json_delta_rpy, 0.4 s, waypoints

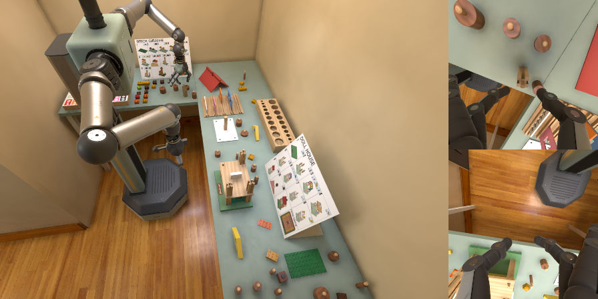R 299 -370 191, -1 0 -100, -26 97 0, 37, tips 0 -29 145, 23 102 129, 0 26 147, -23 101 131. L 349 387 134, 0 0 -100, 94 35 0, 45, tips 0 32 145, 23 -103 129, 0 -31 147, -23 -102 129. Base. Camera 402 -1009 1035, 12 62 -78, 99 -16 2

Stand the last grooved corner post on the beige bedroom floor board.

{"right": {"position": {"x": 0.1, "y": -0.9, "z": -0.5}, "thumb": {"thumb_x": 0.0, "thumb_y": 0.3, "thumb_z": 0.0}, "index": {"index_x": 0.0, "index_y": 0.1, "index_z": 0.2}, "middle": {"middle_x": 0.0, "middle_y": 0.1, "middle_z": 0.0}, "ring": {"ring_x": 0.0, "ring_y": 2.5, "ring_z": -2.7}}, "left": {"position": {"x": 0.2, "y": -1.4, "z": -6.4}, "rotation": {"roll": 0.1, "pitch": -0.2, "yaw": 0.0}, "index": {"index_x": 0.0, "index_y": 0.5, "index_z": -0.3}, "middle": {"middle_x": 0.0, "middle_y": -0.1, "middle_z": 0.0}, "ring": {"ring_x": 0.0, "ring_y": 0.3, "ring_z": 0.0}}, "base": {"forward": -0.1, "left": 0.1, "turn_left": 0.0}}
